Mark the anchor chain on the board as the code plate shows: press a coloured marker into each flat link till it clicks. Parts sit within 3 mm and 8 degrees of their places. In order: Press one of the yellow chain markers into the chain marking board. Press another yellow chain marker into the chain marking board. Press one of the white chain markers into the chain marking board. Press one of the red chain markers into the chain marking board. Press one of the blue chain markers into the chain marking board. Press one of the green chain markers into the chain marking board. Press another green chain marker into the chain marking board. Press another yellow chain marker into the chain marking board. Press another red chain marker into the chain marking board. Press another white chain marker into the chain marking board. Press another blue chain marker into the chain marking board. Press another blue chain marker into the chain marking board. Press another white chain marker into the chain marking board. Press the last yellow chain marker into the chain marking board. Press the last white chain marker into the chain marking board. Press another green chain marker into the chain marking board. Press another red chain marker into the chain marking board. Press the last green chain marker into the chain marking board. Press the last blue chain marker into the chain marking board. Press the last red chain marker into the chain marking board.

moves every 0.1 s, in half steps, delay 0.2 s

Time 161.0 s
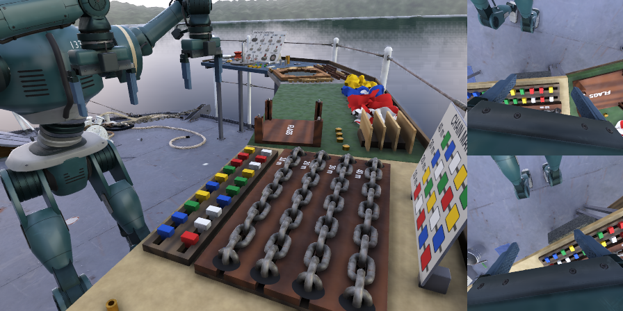C525 R431547421500600500568500573110e378507368 L477548483500600499568500573110e461489556

hold
B504501503
B513503510
B525506519
B538509528
B548512536
B554514541
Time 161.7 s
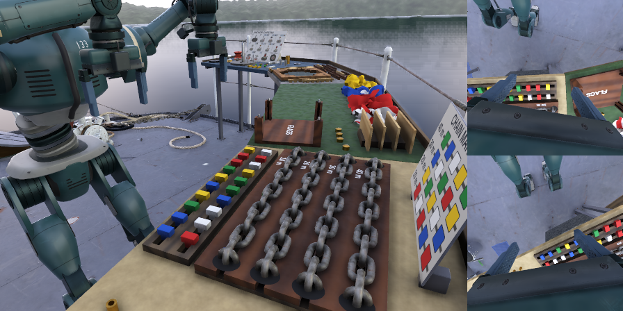C525 R443547420501600500564500577110e393507364 L486547484501600499564500577110e466489556

B558515544
B559515545
B557514544
B553513541
B546512535
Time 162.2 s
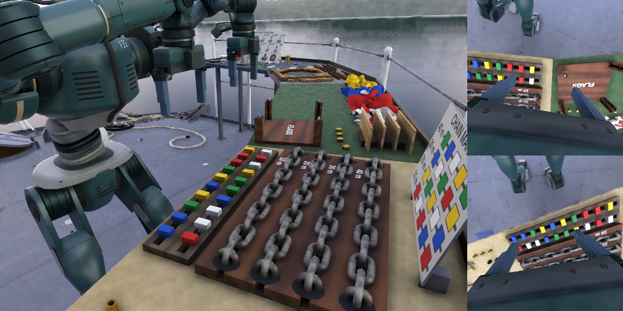C525 R485547419500600500549500587110e441507356 L515548490500600499549500587110e481489558

B536509528
B524506519
B512503510
hold
hold
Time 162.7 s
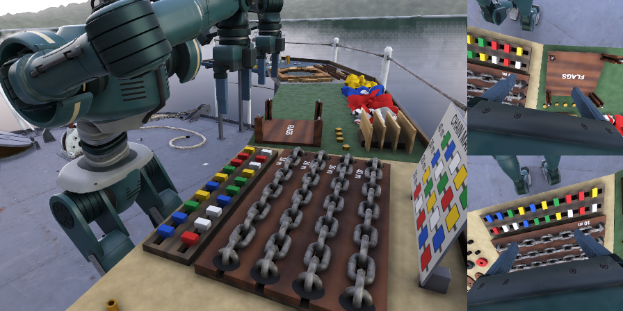C525 R503547422500600500542500591110e469507355 L527548495500600499542501591110e489489560

hold
hold
hold
hold
hold
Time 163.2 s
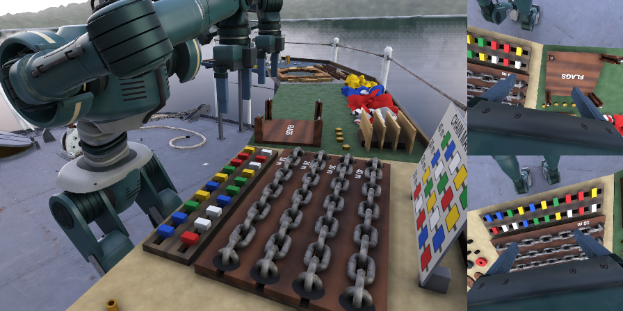C525 R502547422500600500542500591110e468507355 L527548495500600499542500591110e489489560

hold
L500502502500496500500
L501504506498490500500
L499504510496486501500
L500506514496480501500
L500510516496474501500e486514516
L498514516494470501500e484518518
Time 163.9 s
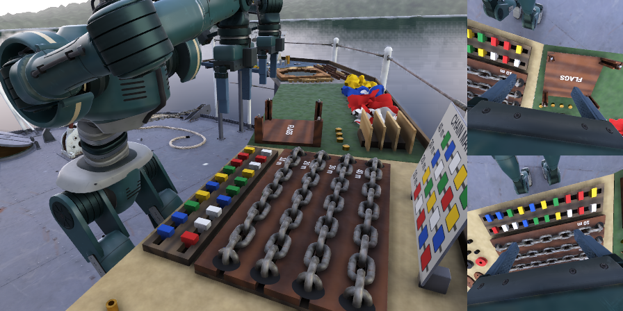C525 R502547422500600500542500591110e469507355 L527549498500600497529503596110e487492563

L498516516492466503500
L496520515491462505500
L495522511491460505500e487540524
L493524505489460508500e491544521
L492528499489458510500e495546519
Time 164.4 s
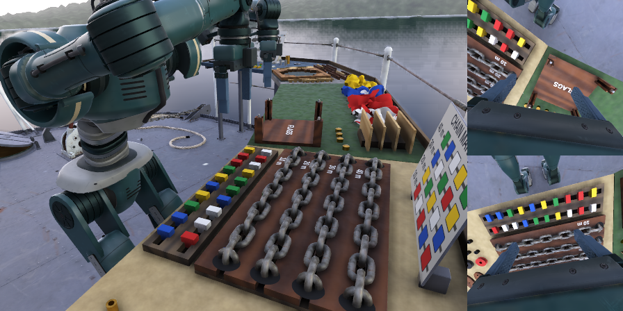C525 R502547422500600500542500591110e469507355 L526554501499599489498511599110e483501569

L491532493489458510500e498552516
L490532485489460512500e506554511
L487530476490460514500e513554506
L486530470492462515500e520556501
L485528464492466515500e524552497
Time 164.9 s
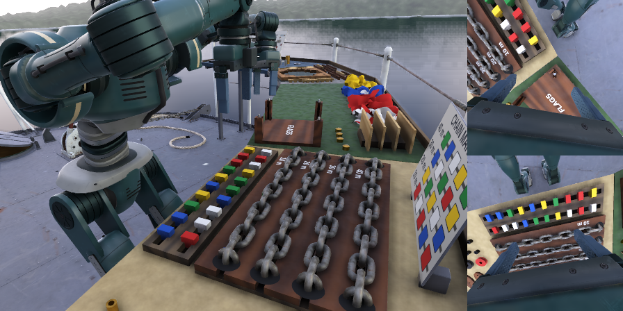C525 R502547422500600500542500591110e469507355 L523562498496597477458519589110e484515573

L484526458494468515500e527544492
L482522456498470514500e534536485
L482520454500472514500e536534483
Re498498500 L480518454502474512500e535526479
L480516458503476510500e539520476
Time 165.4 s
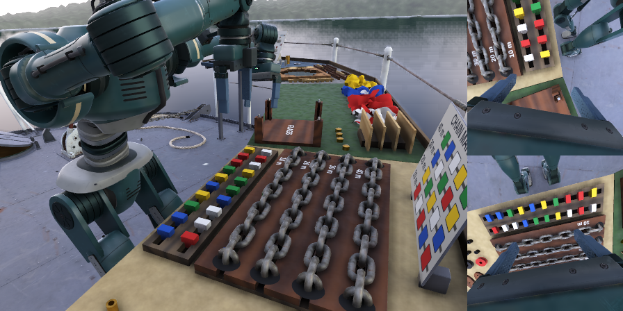C525 R502547422500600500542500591110e469507355 L518569485489595470429514569110e492527570

Re500500502 L482512458505478509500e539510475
L481512464507480509500e539502476
L484508472507482505500e531498478
L485508476508484503500e529494478
L487506480508486501500e529492478
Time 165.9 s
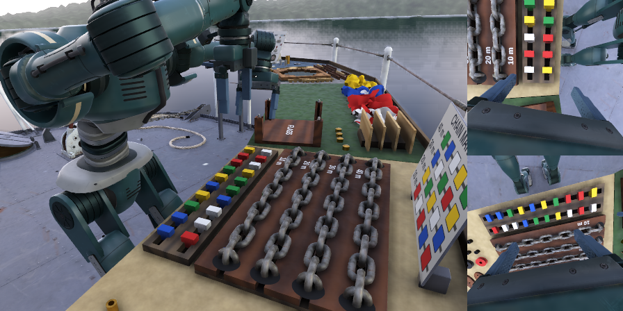C525 R502547422500600500542500591110e469507355 L514572476488596473417505556110e502529563

Re500502502 L490506483508486501500e523488479
L492504489508488501500e518490481
Re500498502 L495502493506490499500e516488486
L495504495506492499500e512490486
L495502497504494499500
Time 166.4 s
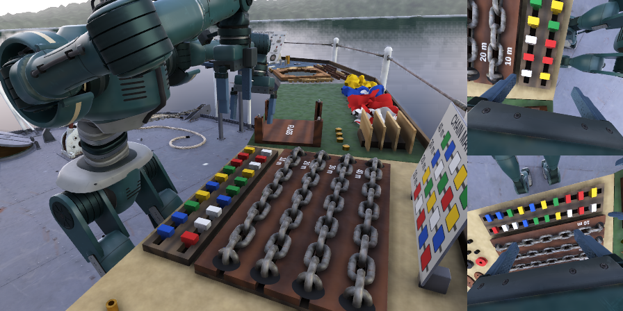C525 R502547422500600500542500591110e468507355 L511574472490597479411501545110e509527558

L497502496502496500500
hold
L500500500
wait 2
R486502490502514500460 L500500500500500500460
R471502482504528501460 L500502500500500500460
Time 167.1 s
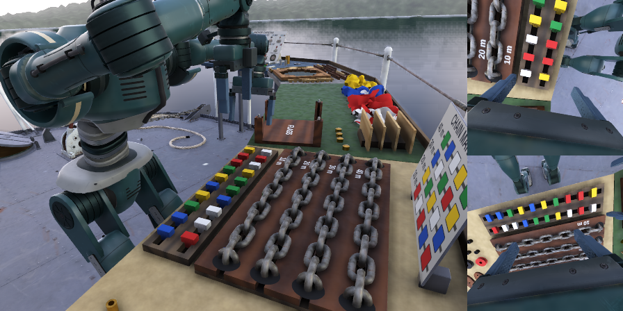C525 R502547422500600500542500591110e468507355 L511574471491598481409500542110e510526556

R465504477505532503460 L500502500500500500460
R466510476504534501460 L500502500500500500460
R469514478504534501460 L500504500500500500462
R469516480505534503500 L500506500
R471522482505534503500 L500508500
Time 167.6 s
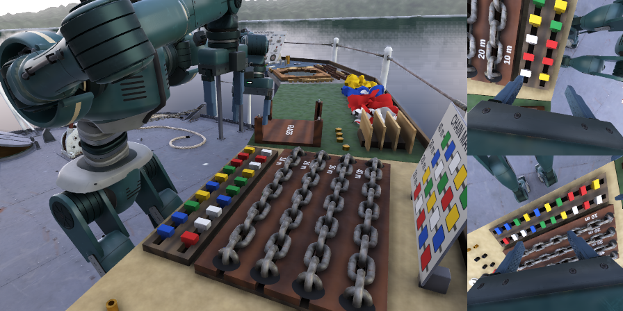C525 R494549416500600504567497574072e462508346 L511575471491598481409500542070e510526557

R474526483504534501500 L500508500
R475528483504534501500 L500510500
R478530485506532501500 L500510500
R480534489506532503500 L500510500
R483536490505534503500 L500512500
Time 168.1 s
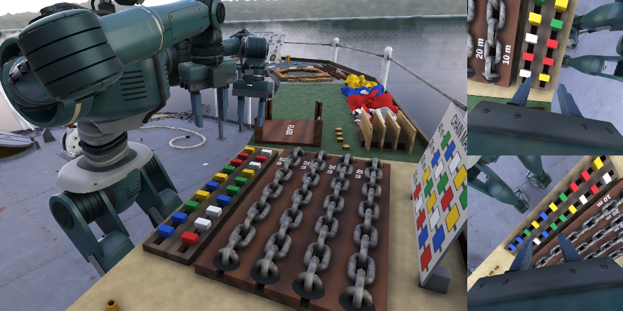C525 R487556412500600508586496551050e454512338 L511577471491598481409500542050e510527557

R487536492504534501500 L500514500
R489538491504534501500 L498514500
R489538493504534501500 L500512500
R491540495504532501500 L500512500
R494540497504532501500e484512488 L500514500
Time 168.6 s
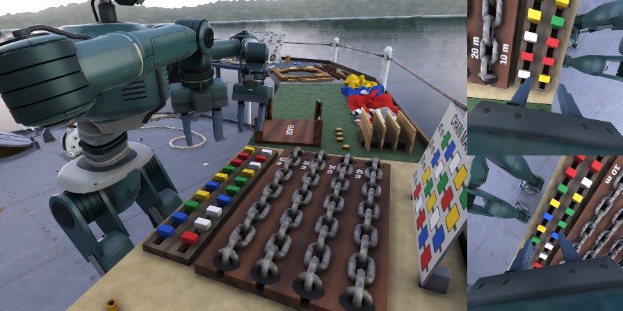C525 R483566409502599513598495520050e449518333 L511581471491598481409500542050e510528557

R494540497505534503500 L500514500e502498500
R495538497504534501500 L500514500e502494500
R496540499506534501500 L500512500
R498540498506532501500 L500512500
R500540500504532501500 L500514500
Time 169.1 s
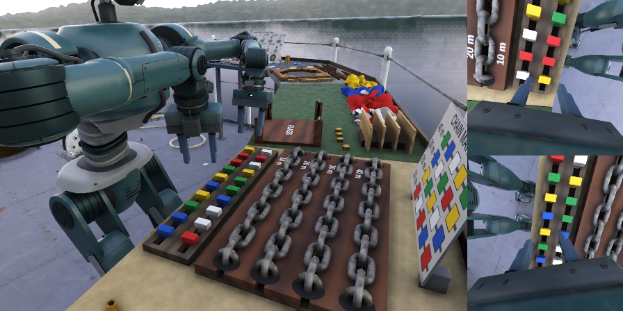C525 R481579408505598517599497484050e445522330 L511585471491598481409500542050e510528557

R500540500504534501500 L500514500
R500538500504532501500 L500512500
R498524500502518502500 L500508500
hold
R500500500500500500500
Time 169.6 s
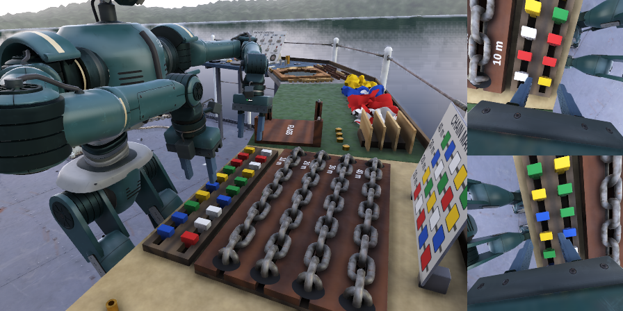C525 R481589407509598519591500458050e443529329 L511588471491598481409500542050e510529556

hold
R502502500 L500504502
R502520498 L499522504
R499540496 L499540504
R500540498 L500542502
R500532500500502500466 L500532500500500498465
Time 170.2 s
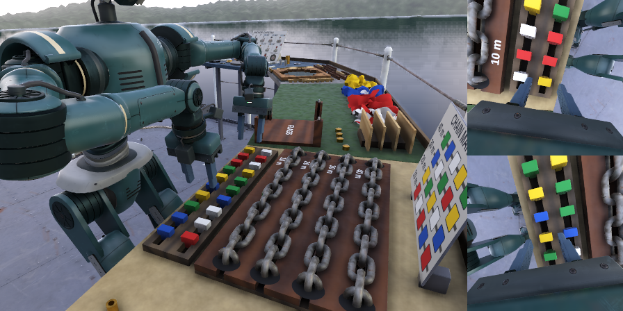C525 R481593407509598519591500458050e443531329 L511593472491598481409500542050e510530557

R500518500 L500520500
R500508500 L500508500
L500502500
hold
hold
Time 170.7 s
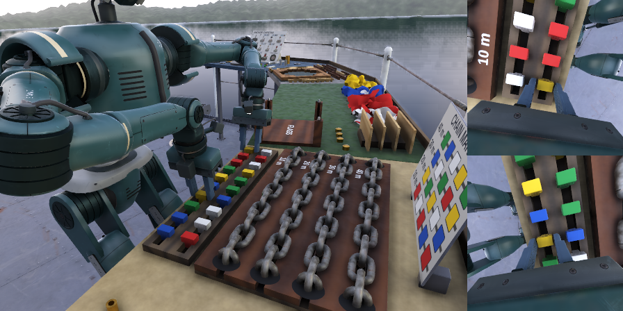C525 R481598407509598519590500457029e443534329 L511598472492598481409500542029e510532556

R500496500 L500496500
R500476500 L500474500
R501450496 L501450496
R516436482 L507436479
R534436465500498500500 L516434455
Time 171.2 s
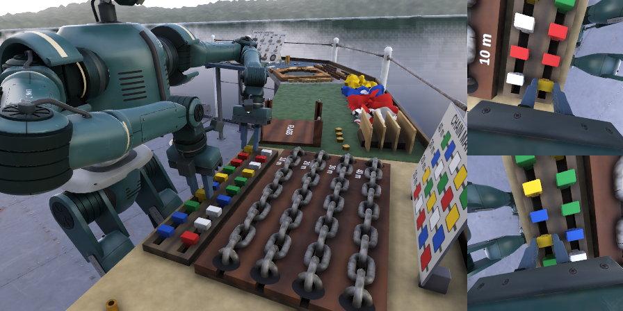C525 R482594407509598519590500457028e443531329 L511594472492598481409501542029e510530557

R552456449e481472491 L525456430
R562482437e485486494 L531482413e561488413
R567496430e492498497 L534494407
R569500428e498504498 L532498407500500500500
R569500430 L532500407
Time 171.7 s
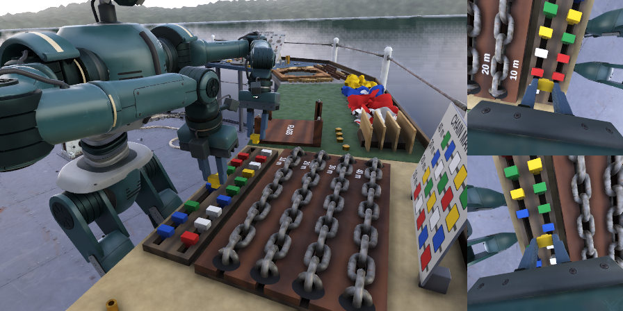C525 R494582394508598519591500458028e439526327 L517582455491598481409500542029e524527538

R569502430 L534502407
R567504430 L532504409
R569502430 L532502409
R569500430 L532500409
R569500430 L534500407
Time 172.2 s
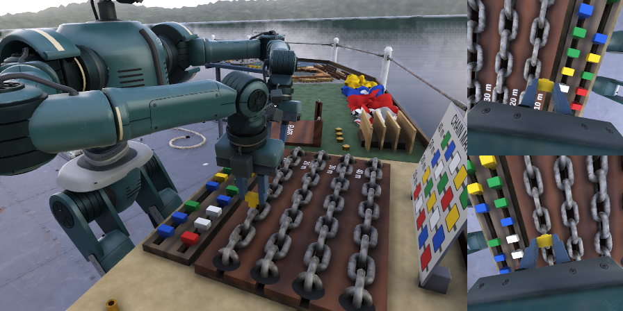C525 R516582373508598519591500458028e443527329 L527582427491598482409499542029e532527512

R569502430 L534504407
R565506433 L533506413
R551514447 L527514432
R536520465 L518520453
R518514483 L509516477
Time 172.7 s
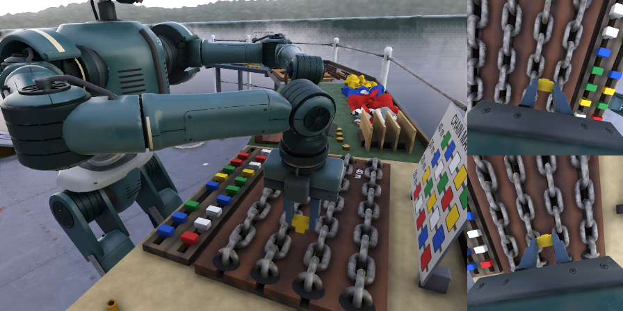C525 R533584355508598519591500458028e453529335 L536583403491598482409499542029e531528488

R505504495
hold
hold
R498512500 L500512502
R498522498 L500526502
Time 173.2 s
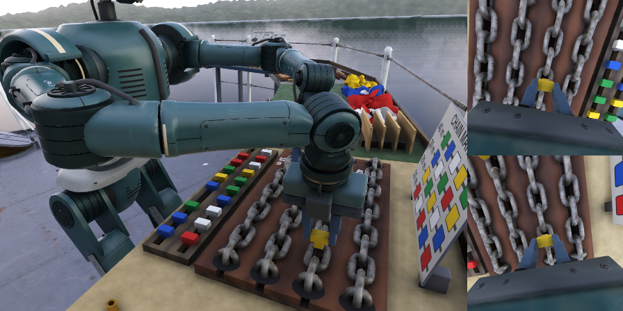C525 R536585353509598519591500458028e455530337 L537585400491598481409500542029e531529485

R498528498 L500530500
R500526500 L500526500
R500520500 L498522500
R500516500 L500516500
R500520500 L500518500
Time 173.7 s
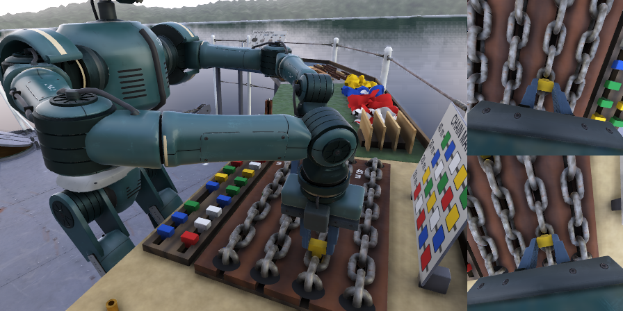C525 R535591353509598519591500458028e455533337 L537592400491598481409500542029e531533485

R498528500 L498526502
R498540500500500502500 L498534502
R498548500 L498544502
R498548500 L498544502
hold
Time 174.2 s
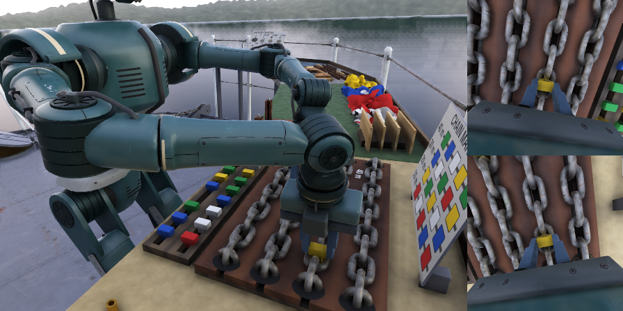C525 R535592353510598519591498458028e455534337 L537593400492598480409501542029e530534484

hold
R498526500 L498524502
R498506500501500504510 L500506502504500501510
R498502500501500504508 L500502502504500501508
hold
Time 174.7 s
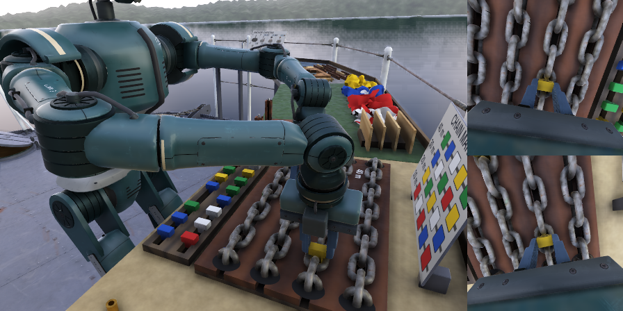C525 R535592353510598519591499458029e455533337 L537593400492598481409501542032e531534485

R500496502
R500494502500500500513 L500494500500500500513
R498476500 L498476502
R488456504 L495456511
R455458512 L483458535
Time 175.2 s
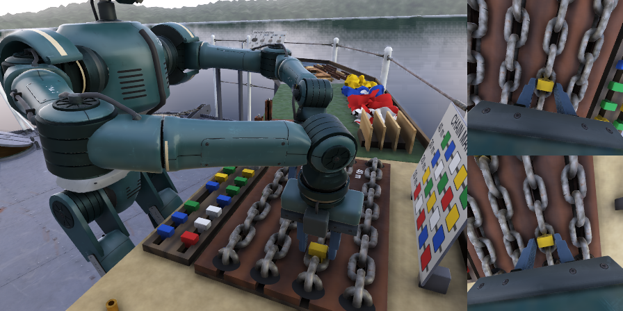C525 R535592353508598519591500458045e455532337 L537592400491598482409500542046e531532485

R424472522 L468472559
R409486527 L463486572
R405494529 L462496576
R405500529 L462502576
R405502527 L462502574
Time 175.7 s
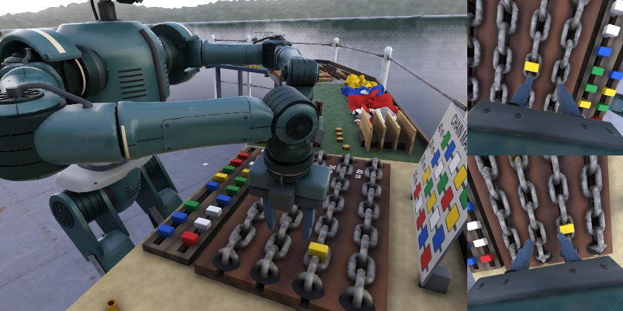C525 R515584358509598518591500458049e438529327 L529584416492598481409500542050e533529501

R405502527e427492480 L460502574
R405502529 L460502576
R405504529 L462504576
R411510526 L465510569
R434522521500500500500 L473522552
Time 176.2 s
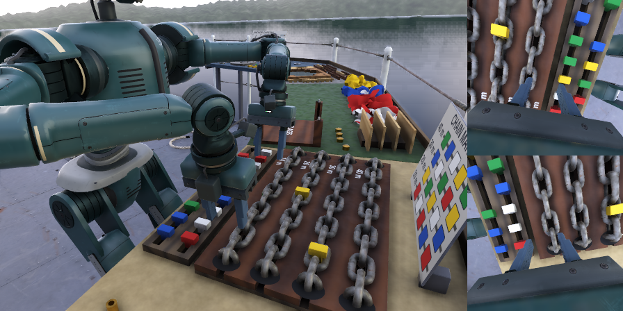C525 R492584365509598519591500458049e417528321 L519584434492598481409501542050e530529521

R457530514 L482528533500500502500
R480522505 L492520515
hold
R500500500
hold
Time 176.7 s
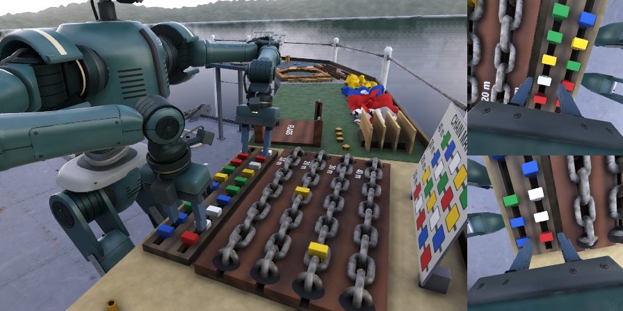C525 R479589368509598519591499458049e408530320 L513589445491598481409500542050e528531529

R500504500 L502502500
R500522498 L502520500e500504498
R499538496 L500538498e501508494
R499538496 L498540498
R500530498500500500466 L500530500500500500466
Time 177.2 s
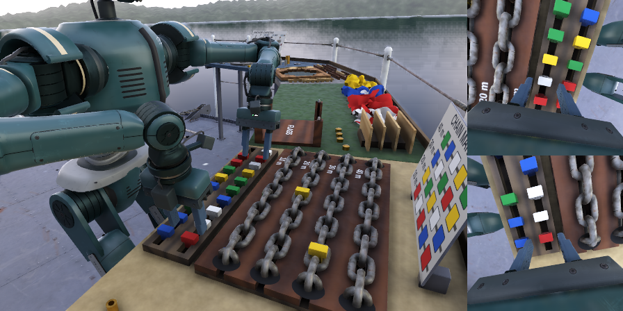C525 R479595368509598519591500458049e408531320 L513594444491598481409500542050e528532529

R500516500 L500516500
R500508500 L500508500
R500504500
hold
hold
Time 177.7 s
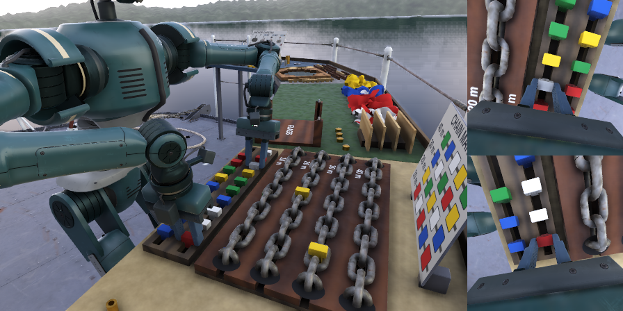C525 R479598368509598519591500458029e409533320 L513598444491598481409500542029e528534528

R500496500 L500496500
R500472500 L500472500
R504444499 L504444497
R528432498 L520432481
R558436498e555476501 L539436460
R584462497 L559460442
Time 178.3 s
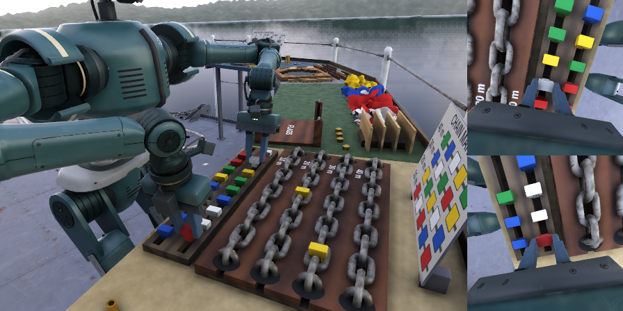C525 R480590368509598519591500457028e410530320 L514589444491598481409500542029e528529528

R596490495 L565490433
R582510497 L557510442
R558520498 L539520460
R528516500 L520516481
R508506499
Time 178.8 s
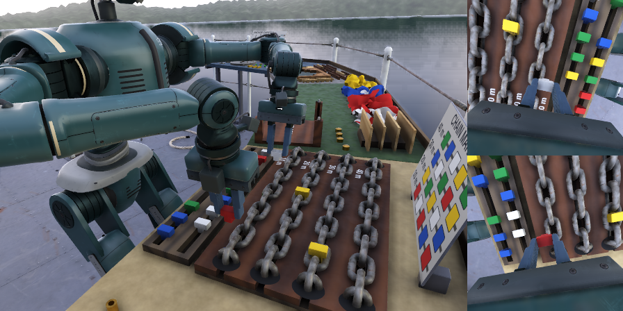C525 R502584367508598519591500458028e430529324 L529584429490598482409499542029e532529513

hold
L500500500
hold
hold
R500514500 L500514500
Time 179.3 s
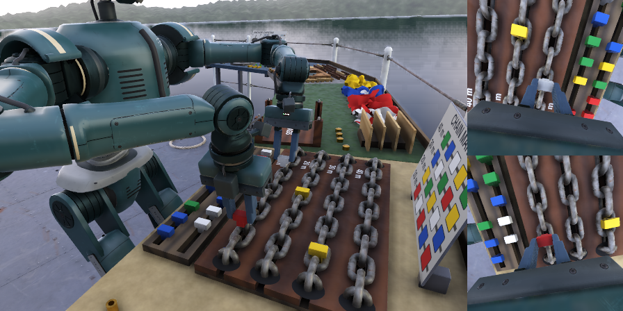C525 R504585367509598519591500458028e430529324 L531585427491598481409500542029e532529513

R500528500 L500528500
R500532500 L500532500
R500526500 L500528500e500508498
R500520500 L500522500e500502500
R500516500 L500516500
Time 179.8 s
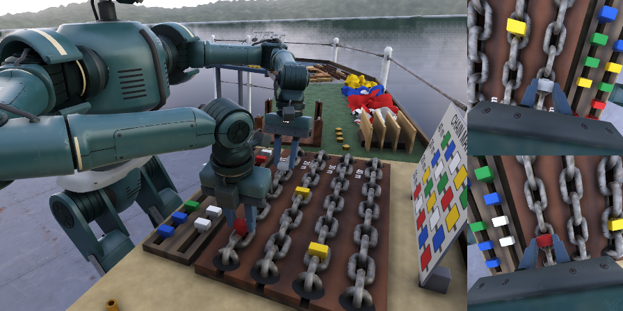C525 R504592367509598519591500458028e431532324 L531592427491598481409500542029e532532512

R500518500 L500516500
R500526500 L500526500
R500534500 L500534500
R498540500 L500542502
R498542500 L500544502
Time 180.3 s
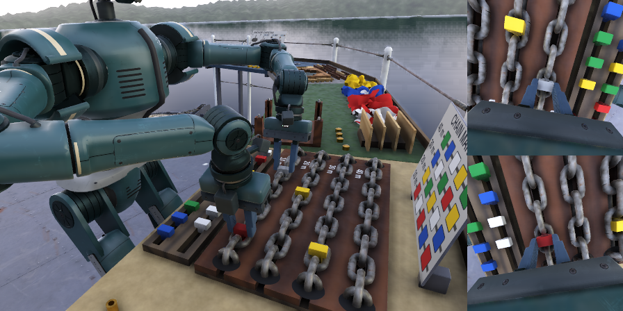C525 R504593367510598518591498458028e431533324 L531593427492598480409501542029e532532512

hold
hold
R498522500 L500522502
R498506500501500506510 L500506502504500501510
R498502500501500504508 L500502502502500502508
R500500500
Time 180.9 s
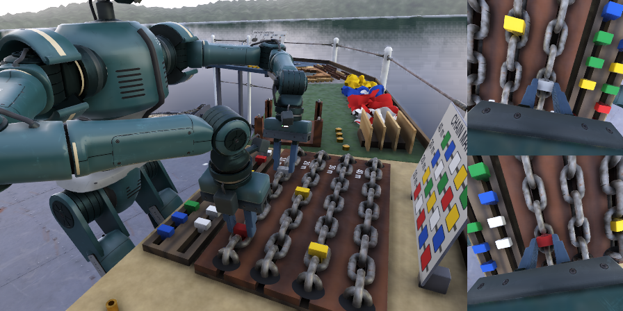C525 R504593367509598519591499458029e430533324 L531593428491598481409500542032e532532513

R500496502
R500494502500500500513 L500494500500500500513
R496476503e498482498 L496476501
R489456506 L486456504
R461460522 L458460516
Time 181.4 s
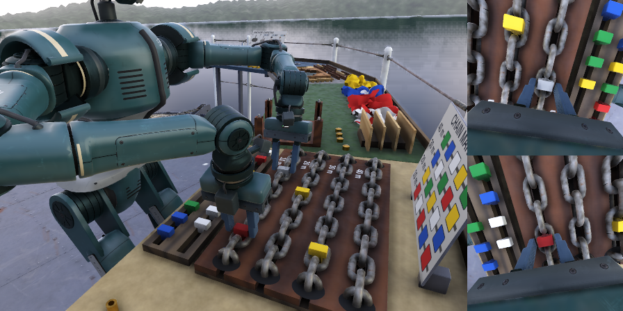C525 R503591368509598519591500458049e430531324 L530591428491598481409499542049e532531513

R430476538 L427476528
R417488546 L412488532
R416496548 L408496533
R416504548 L408504533
R419510545 L413510530e501496504
